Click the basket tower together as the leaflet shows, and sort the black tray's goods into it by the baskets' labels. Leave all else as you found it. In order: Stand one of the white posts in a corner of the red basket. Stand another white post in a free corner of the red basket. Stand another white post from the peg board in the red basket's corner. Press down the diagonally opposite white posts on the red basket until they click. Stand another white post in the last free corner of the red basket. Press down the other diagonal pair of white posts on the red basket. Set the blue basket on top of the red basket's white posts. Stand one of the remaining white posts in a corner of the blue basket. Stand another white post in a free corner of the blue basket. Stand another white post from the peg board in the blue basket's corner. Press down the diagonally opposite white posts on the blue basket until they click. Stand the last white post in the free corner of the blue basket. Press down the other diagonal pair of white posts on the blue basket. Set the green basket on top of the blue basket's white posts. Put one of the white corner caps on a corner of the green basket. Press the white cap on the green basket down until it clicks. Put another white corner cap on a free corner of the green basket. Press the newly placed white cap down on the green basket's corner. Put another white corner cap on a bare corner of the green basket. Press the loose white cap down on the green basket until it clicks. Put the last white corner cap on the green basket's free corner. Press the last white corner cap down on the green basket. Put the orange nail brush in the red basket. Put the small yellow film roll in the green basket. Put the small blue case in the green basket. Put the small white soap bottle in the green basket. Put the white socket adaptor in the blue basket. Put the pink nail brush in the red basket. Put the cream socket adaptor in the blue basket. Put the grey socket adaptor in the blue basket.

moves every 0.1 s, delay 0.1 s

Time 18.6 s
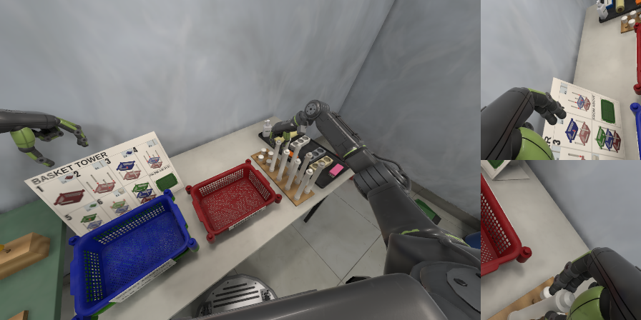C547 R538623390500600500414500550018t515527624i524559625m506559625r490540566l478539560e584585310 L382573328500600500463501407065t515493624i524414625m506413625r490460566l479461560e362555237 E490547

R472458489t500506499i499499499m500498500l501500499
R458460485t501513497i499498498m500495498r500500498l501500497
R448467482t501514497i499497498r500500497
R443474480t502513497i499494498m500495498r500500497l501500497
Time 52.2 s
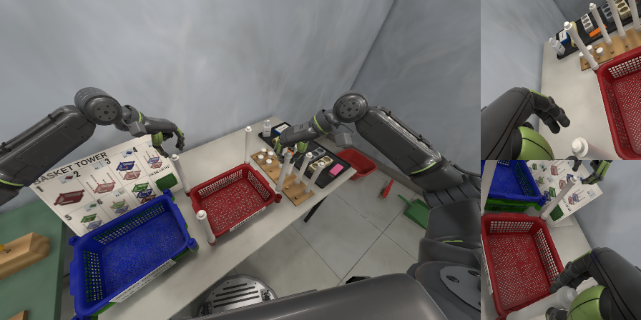C547 R534598343500600500403500526013t515532625i523560625m507559626r490543556l478542551e609575292 L439593350500600500438500422036t515479625i524428626m506428625r490460566l479461560e377564274 E490547

hold
hold
hold
hold
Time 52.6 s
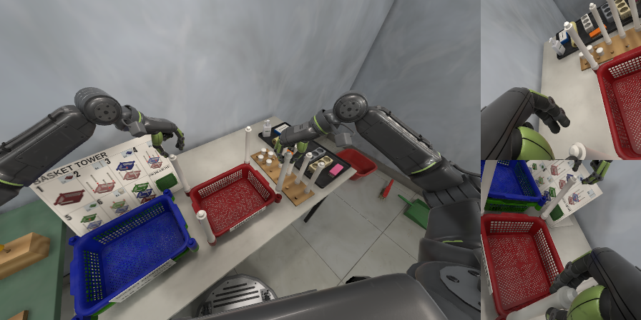C547 R534598343500600500403500526013t515532625i523560625m507559626r490543556l478542551e609575292 L439593350500600500438500422036t515479625i524428626m506428625r490460566l479461560e377564274 E490547

hold
hold
hold
hold
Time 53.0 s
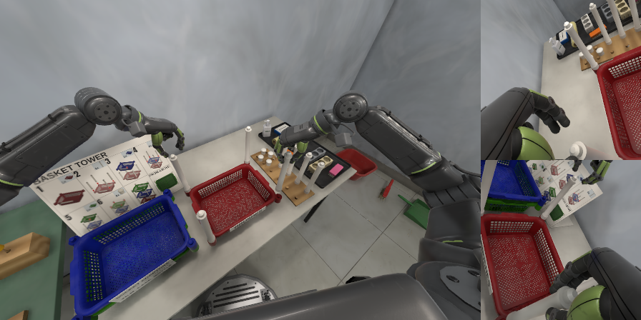C547 R534598343500600500403500526013t515532625i523560625m507559626r490543556l478542551e609575292 L439593350500600500438500421036t515479625i524428626m506428625r490460566l479461560e377564274 E490547

hold
hold
hold
hold
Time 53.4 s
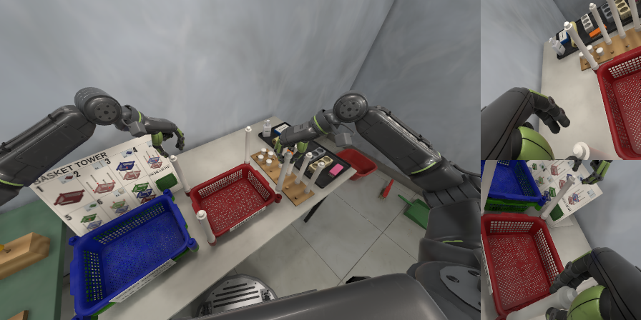C547 R534598343500600500403500526013t515532625i523560625m507559626r490543556l478542551e609575292 L439593350500600500438500421036t515479625i524428626m506428625r490460566l479461560e377564274 E490547

hold
hold
hold
hold
